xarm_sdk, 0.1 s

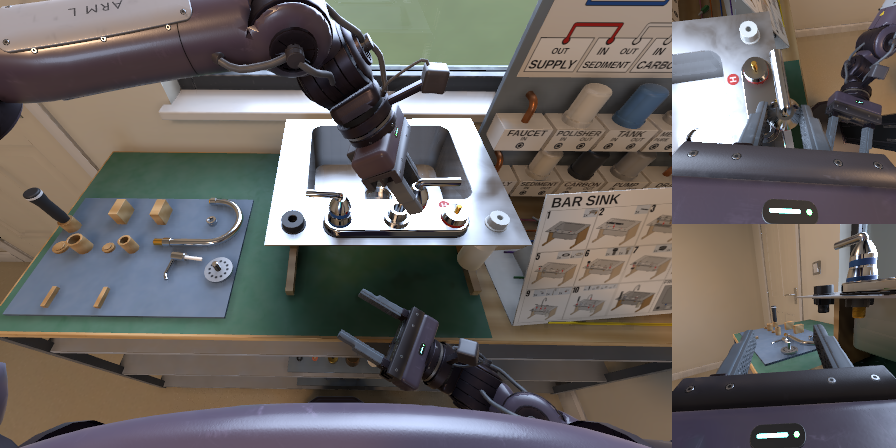R 290 -34 184, 46 86 19, 88 -47 0, 66. L 419 -117 331, -15 -57 -81, -97 25 1, 35. Base. Head 0 53. Camera 128 -1 647, 60 0 -80, 0 -100 0
right.set_servo_cartesian([289.7, -34.0, 183.9, 0.4, -78.8, -118.6])
right.set_gripper_position(509)
left.set_servo_cartesian([419.1, -116.6, 331.3, 179.5, -36.0, -104.0])
left.set_gripper_position(274)
base.move(0.0, 0.0, 0.0)
head.move(0.0, 53.0)

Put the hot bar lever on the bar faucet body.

right.set_servo_cartesian([289.7, -34.4, 184.0, 0.7, -78.8, -118.8])
left.set_servo_cartesian([434.4, -165.0, 336.4, 180.0, -36.2, -104.0])
left.set_gripper_position(200)
base.move(-0.1, -0.2, 0.0)
